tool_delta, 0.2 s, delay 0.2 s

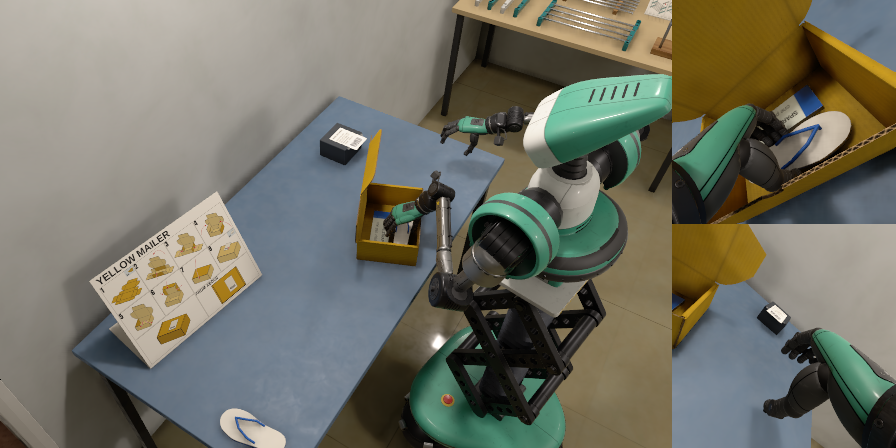R 404 1310 1539, -32 94 12, -87 -34 35, 73, tips 15 3 124, 21 91 125, 4 90 125, -12 91 122, -27 92 108. L 216 1434 1276, 1 100 0, 99 -1 -16, 50, tips 15 -12 125, 20 -77 126, 4 -76 125, -12 -76 121, -27 -90 109. Base. Camera 1462, 0 74 67, 100 0 0

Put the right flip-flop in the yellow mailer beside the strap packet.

R500500500500500500501t500499500i500500500m500500500r500500500l500500500 L500500500501500500505t500503500i500497500m500498500r500497500l500497499
